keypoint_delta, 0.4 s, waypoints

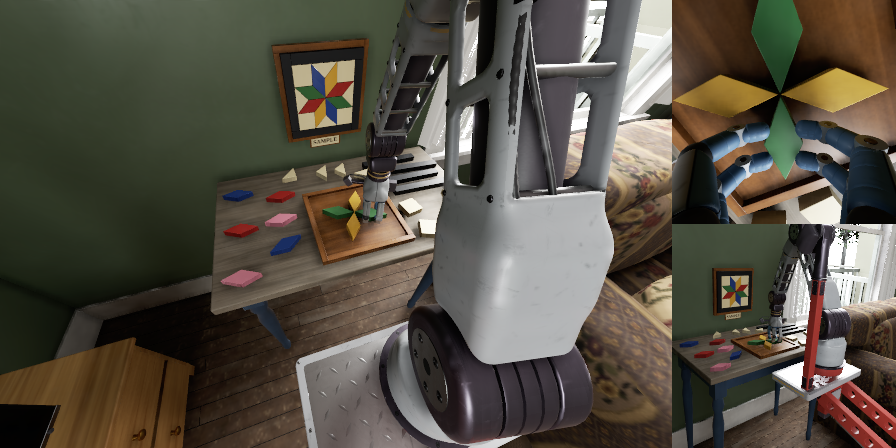R 109 517 478, -1 100 1, 12 -1 99, 25, tips 18 -21 131, 18 19 131, -18 20 132, -18 -20 131. Camera 541, 0 76 64, 100 0 0

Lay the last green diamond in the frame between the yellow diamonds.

R500503500502500515498500485t501507496i499488494m499488494r499513494
